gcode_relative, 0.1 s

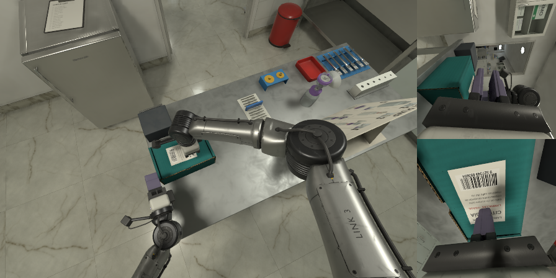R 445 137 96, 0 1 -100, 81 59 0, 0. L 302 220 141, 81 58 0, 15 -21 97, 15. Base. Head 13 66. Camera 218 13 747, 39 9 -91, 22 -98 0

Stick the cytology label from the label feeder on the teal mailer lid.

T1 G91 G1 X-5.1 Y8.1 Z3.2 A0.0 B0.0 C0.0 S1.2
T2 G91 G1 X-10.7 Y1.4 Z3.2 A0.0 B0.0 C0.0 S49.6
